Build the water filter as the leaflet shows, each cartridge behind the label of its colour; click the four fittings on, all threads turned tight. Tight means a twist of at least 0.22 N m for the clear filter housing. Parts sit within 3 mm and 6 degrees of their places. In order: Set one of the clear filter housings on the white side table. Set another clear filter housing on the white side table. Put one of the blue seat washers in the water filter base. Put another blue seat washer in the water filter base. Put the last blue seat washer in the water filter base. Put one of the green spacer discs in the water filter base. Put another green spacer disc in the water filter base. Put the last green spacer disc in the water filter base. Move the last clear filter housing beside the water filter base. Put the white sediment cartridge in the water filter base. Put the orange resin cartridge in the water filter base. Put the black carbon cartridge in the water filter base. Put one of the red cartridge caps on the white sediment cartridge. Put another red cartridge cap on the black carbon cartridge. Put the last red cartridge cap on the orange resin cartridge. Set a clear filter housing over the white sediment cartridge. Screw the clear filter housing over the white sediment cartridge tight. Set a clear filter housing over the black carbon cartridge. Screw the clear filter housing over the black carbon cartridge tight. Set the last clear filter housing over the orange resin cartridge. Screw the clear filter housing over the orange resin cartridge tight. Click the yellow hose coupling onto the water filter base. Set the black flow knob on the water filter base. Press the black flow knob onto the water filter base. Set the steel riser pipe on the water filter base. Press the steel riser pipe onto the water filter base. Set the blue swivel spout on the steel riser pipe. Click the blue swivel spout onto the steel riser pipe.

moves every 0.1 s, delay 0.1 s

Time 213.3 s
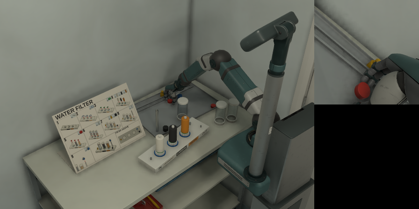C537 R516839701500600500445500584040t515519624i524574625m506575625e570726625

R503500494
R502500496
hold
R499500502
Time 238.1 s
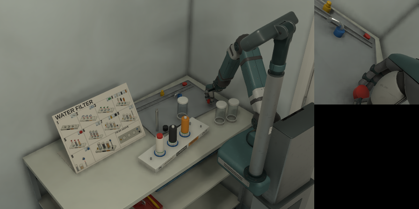C537 R570831692500600500472500596023t515527625i524564626m506566625e595703621

R475475460500492500500
R473479458500491500500
R472479457499491500500
R472480456499491500500
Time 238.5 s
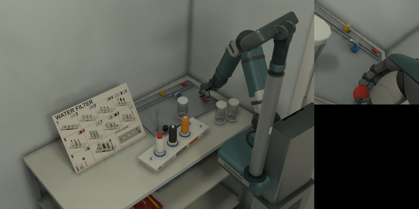C537 R561819676500600501462499592023t514527624i524564626m506566625e593692607

R471480457499490500500
R471480457499489500500
R471480457500489500500
R471479456500488500500
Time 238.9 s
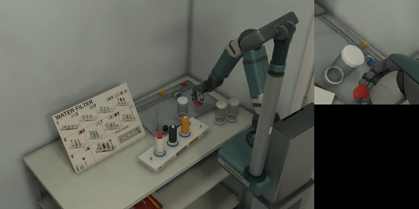C537 R550811658500600500449500586023t514527624i524564626m506566625e593685593

R471479456499488500500
R471480456499488500500
R470480455499488500500
R470480455499487500500
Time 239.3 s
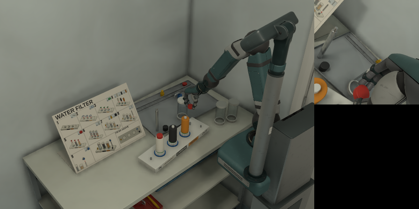C537 R538802641500600500434500575023t514527624i524564626m506566625e595680580

R471480455499487500500
R471481455500487501500
R470484455500486501500
R471498457499487500500
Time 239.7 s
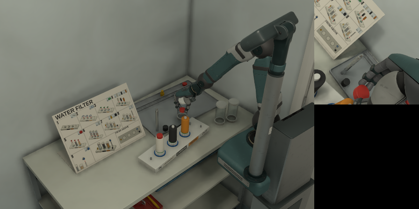C537 R527794623500600500421500562023t514527624i524564626m506566625e600677570

R474513462499489500500
R483524475499493500500
R491526487
R497517495500499501500
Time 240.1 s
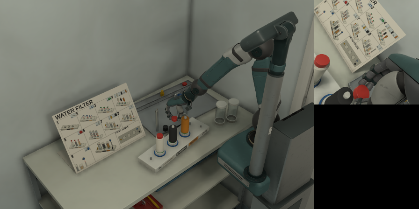C537 R518797608501600500413501548023t514527624i524564626m506566625e595678570

hold
hold
hold
R498503499499501500500
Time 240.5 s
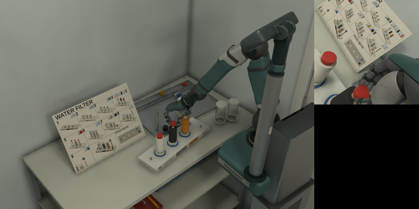C537 R517801607500600500412500548023t514527624i524564626m506566625e591679571

R498507499498502500500
R499510500
R499510500
R500507500
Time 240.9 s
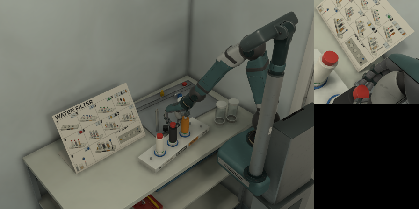C537 R517804607500600498413501549023t514527624i524564626m506566625e589680572

hold
hold
hold
Rt501506499i500496499m500498499
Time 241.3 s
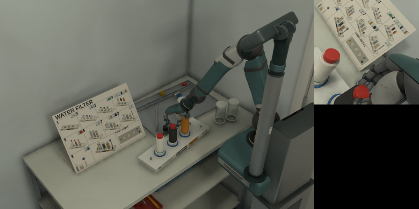C537 R517806607500600498413501549023t514527624i524564626m506566625e587680573

Rt500501500i500499500m500499500
Rt500498500i500502500m500502500
Rt500496500i499505500m500505500
Rt500492500i500512500m500510500
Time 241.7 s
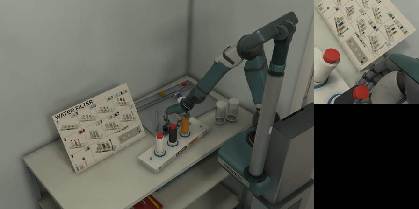C537 R517806607500600498413501549026t514525625i524566626m506567625e588680573

Rt501493500i500510499m500508500
Rt501496500i500505499m500504500
hold
Rm500499500
Rt500501500i500499500
hold
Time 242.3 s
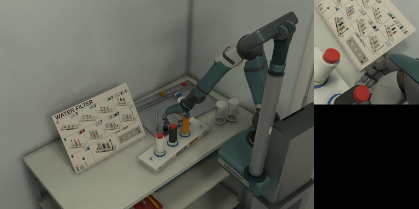C537 R517806607500600498413501549040t515519625i524575625m506575625e587680573

hold
R500490500
R500482500
R501485500
hold
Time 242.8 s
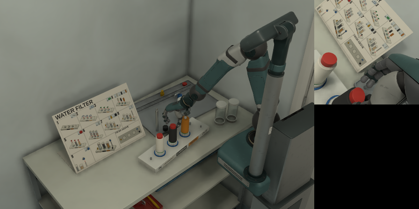C537 R517801607500600498413500549040t515519625i524574625m506574625e591679572

hold
hold
hold
Rt500496500i499505501m500496498
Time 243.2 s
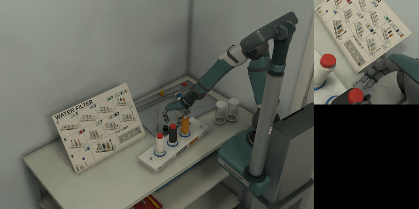C537 R517801607500600498413501549040t515519625i524574625m506574625e592679571

Rt500487501i497515502m499483488
Rt500476500i495525500m499470467
Rt500473498i493525497m500475458
Rt500480497m501487464
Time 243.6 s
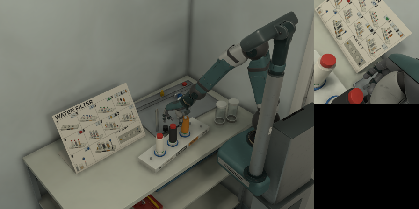C537 R517801607500600498413501549053t515503626i520594627m505550603e592679571

Ri496508498m501497480
hold
Rm500500497
hold
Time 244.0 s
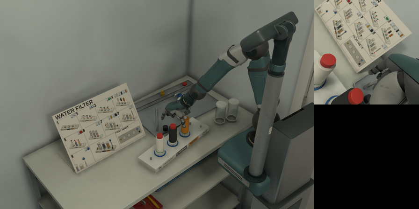C537 R517801607500600498413501549071t515488623i515606624m506543575e592679571

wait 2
R500488501t500513502i500494502
R500475505500502501500t501517500i500489502
R503469518500505501500t500517496i500489501
R505471532500508500500t500513490i500489498
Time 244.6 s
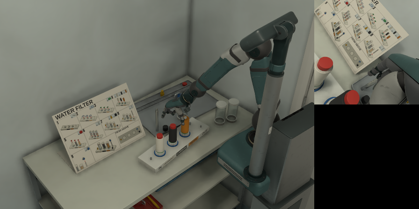C537 R517796608499600498413500550059t515498624i515600625m506544575e596677569

R507485544500510500500t501512484i500490492
R508499551501511500500t501510487i500487484
R509508555501511500500t501510491i501489484
R509512556501511500500t500503497i501490490
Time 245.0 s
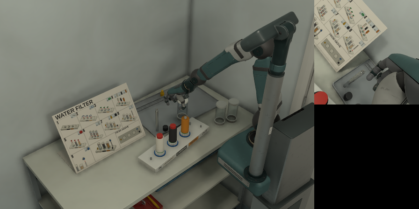C537 R519789624499600499421500561033t516515610i515583618m506544575e598677571

R510513556501511500500t500504499i500498498
R511513556501510500500t500504499i500499500m500500499
R511513556501510500500t500503500i500496500m500500499
R510513556501509501500t500499500i501496498
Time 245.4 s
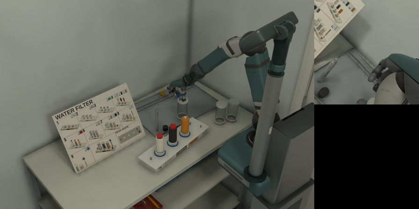C537 R522793647499600499432500573024t516521606i516576609m506544574e591681582

R510513556501509501500t500501500i501495498m500500498
R510513556501508500500t500498500i500499499m500500501
R510513555502507500500t500501500i500498500m500500499
R510513554502507500500t500499500i500499501m500500501
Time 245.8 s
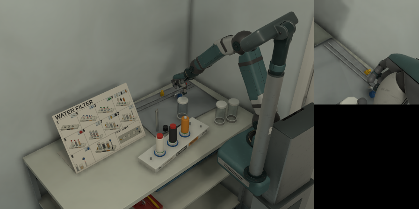C537 R526799670498600500442499581020t516522606i517571607m506544573e586688596

R510512554501507500500t500502500i500497500m500500499
R510513555501507500500t500501500i500501500m500500501
R510513555501506500500
R510513555502506500500
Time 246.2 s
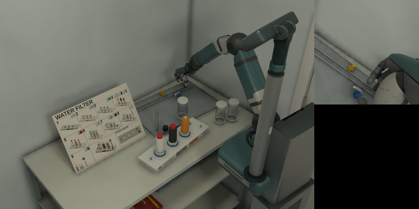C537 R529804692498600501450499587019t516522606i517569607m506544573e583697609

R509513554502505501500
R509513554502505500500
R509513554501505500500
R509514554501505500500
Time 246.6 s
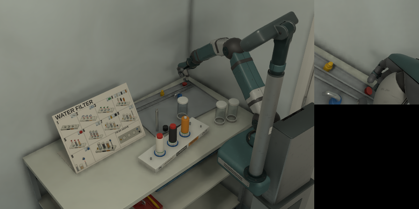C537 R533809715498600502457497590020t516523606i517571607m506544574e582710622

R508517552502504500500
R508521550502504500500
R507530543
R505539533501502500500
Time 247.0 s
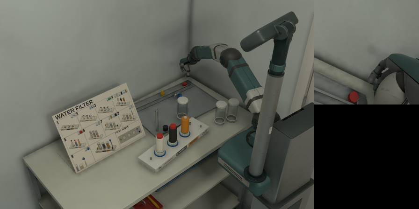C537 R536815737499600503463497593020t516522606i517571607m506544574e582731634

R503539519
R501532508501501501500
R500518503
R500507501
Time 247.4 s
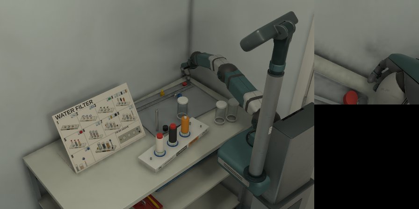C537 R538830746499600503465497594020t516522606i517571607m506544574e583754639

hold
hold
R501508500
R501515500501500500500
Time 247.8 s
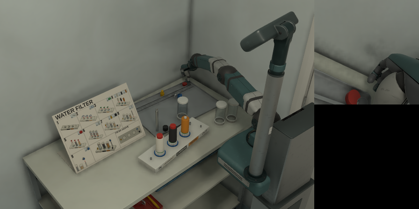C537 R538832746498600504465496594020t516522606i517571607m506544574e583755640

R500517500
R500514500
R500514500
R500513500
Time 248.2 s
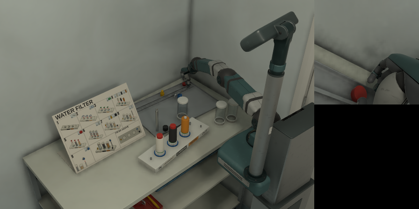C537 R538838746498600504465495594020t516522606i517571607m506544574e583760640

R500509500
hold
hold
R500501500499500499500t501505500i500496501
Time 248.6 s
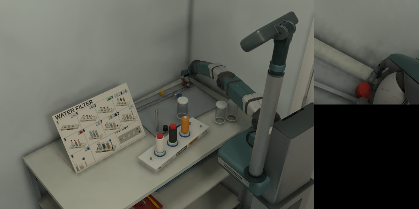C537 R538842746498600504465495594020t516522606i517571607m506544574e583764640

R500501500498500499500
R500502500i501496501
Ri500495500
Rt500501500
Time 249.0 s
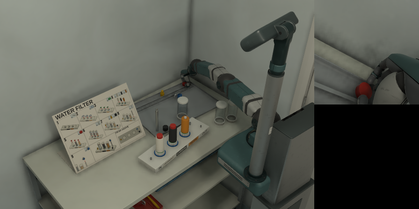C537 R538841747499600503465497594014t517527606i517568607m506544574e583767639

Rt500498500i500499500
Rt500501499i500498499m500500498
Rm500500497
Rt500504499i500497500m500500497
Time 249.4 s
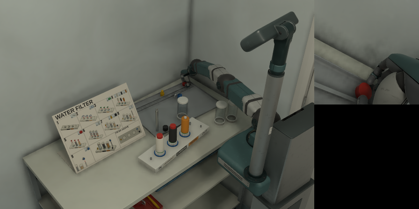C537 R538842747499600503465497594014t517526606i517566607m506544574e583767639

Rm500500497
Rt500503499m500500497
R500499499m500500497
R500496499
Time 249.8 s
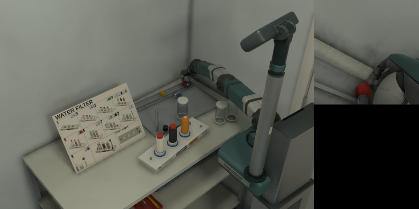C537 R538841747499600503465497594014t517526607i517567607m506544570e583767639

R500493500m500500497
R501491500t501504499i501495498m500500497
R501490500
R500491500
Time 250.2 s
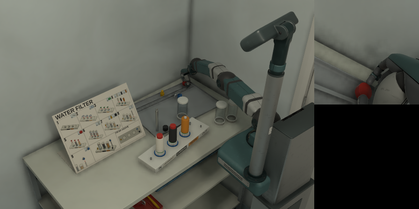C537 R538839746499600503465497594013t517527606i517567608m506544566e583763640

hold
hold
R500500500
hold
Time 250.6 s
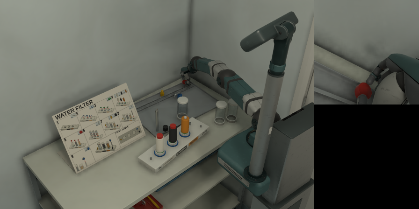C537 R538837746499600503465497594013t518526607i517566608m506544565e583761640

R500498500
R500488497
R500477493500499500500
R499470480
R499469467500498500500
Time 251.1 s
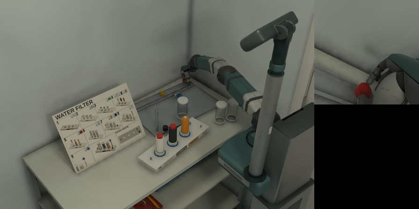C537 R538832745499600503465497593013t518526607i517566608m506544565e582753639

R499472456500498500500
R498478449499497500500
R498482447499497500500
R498483446499497500500
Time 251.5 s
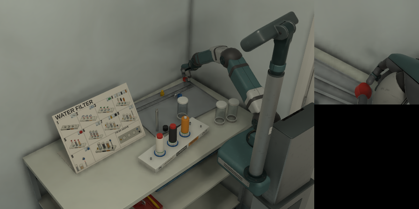C537 R538821728498600504462496592013t518526607i517566608m506544565e583725631

R497484446499496500500
R497484447499496500500
R497484447499496500500
R497484447499496500500t499504498m500501499
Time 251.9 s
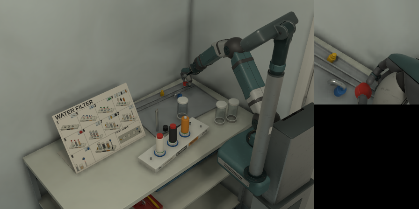C537 R537813706497600504457496590013t518526607i517566608m506544565e584706619

R496484446499495500500
R496484446499495500500
R496484446499495500500
R497484447499495500500
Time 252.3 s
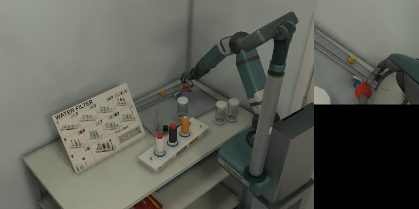C537 R536806683497600504451495587014t517527607i517566608m506545564e587693605

R496484447499494500500
R496484446499493500500
R496484446499493500500
R496484446499493500500
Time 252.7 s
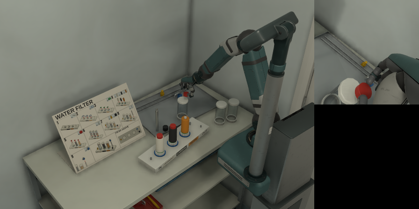C537 R535800661496600503444495582014t517527607i517566608m506545564e591683589

R495485446499492500500
R495488446499491500500
R495501449499491500500
R496515455499492500500
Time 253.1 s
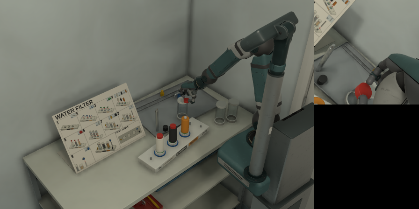C537 R534793638495600502434495575014t517527607i517566608m506545564e599678574

R496525470499494500500
R496527486
R497519495
hold
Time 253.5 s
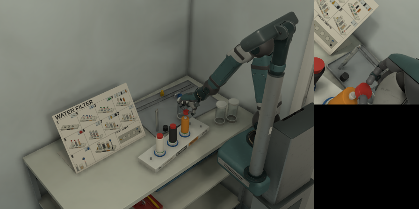C537 R533802626495600501428495569014t517527607i517566608m506545564e596678574

R500501498
R500500499
hold
R499503500500501501500
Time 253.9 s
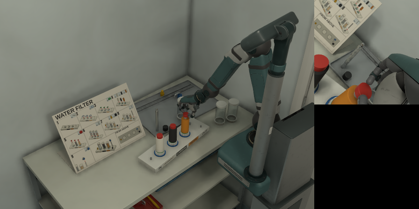C537 R533804625494600501428495569014t517527607i517566608m506545564e595679576

R500506499
R500509500500501501500
R500510500
R500507500
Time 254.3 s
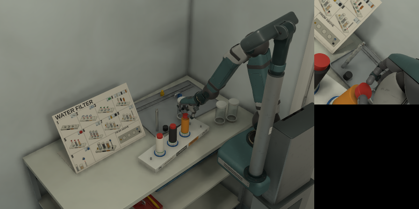C537 R533806625493600501429495570014t517527607i517566608m506545564e593679577

hold
hold
Rt500503499i501496498
Rt500501500i500498500
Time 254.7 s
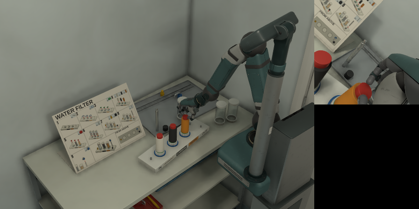C537 R533808625493600501429494570014t517527607i517566608m506545564e591680579

Rt500499500i500501500
Rt500497500i500503500
Rt499495500i499505500
Rm500499503
Rm500499506
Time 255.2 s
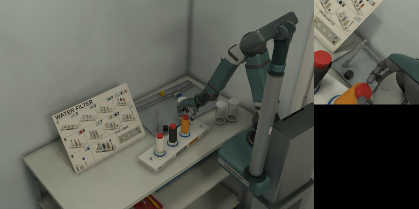C537 R533808625493600501429494570019t517523607i517570608m506545564e591680579

Rm500500506
Rt500501500m500500506
Ri500500499m500500504
Rm500500503
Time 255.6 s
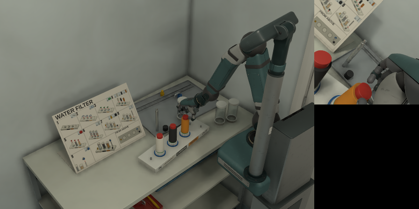C537 R533808625493600501429494570021t516522607i517571608m506544572e591680579

Rm500500502
hold
R500499500
R500494500
R500487500
R500483500
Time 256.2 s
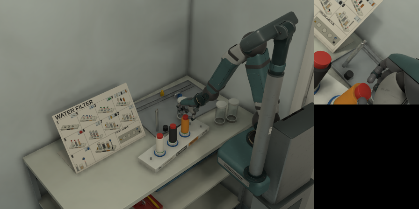C537 R533807625493600501429494570020t516522607i517571607m506544574e592680578

R500484500
R500490500
hold
hold
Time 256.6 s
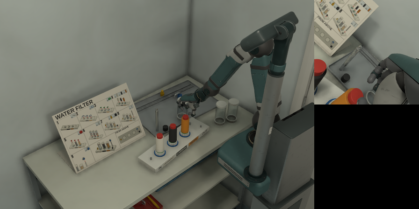C537 R533801625493600501429494570020t516522607i517571607m506544574e597678574

hold
Rt500499500i500501502
Rt501495507i500507510m499500510
Rt501484516i501520517m499510531
Rt501473516i503529514m499538547
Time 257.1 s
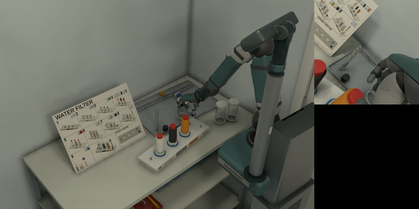C537 R533801625493600501429494570024t517520611i516576614m506543580e597678574

Rt499473509i505523507m501554540
Rt499481501i503513500m501552520
Rt498491499i505505499m501529503
Rt499495499m501514499
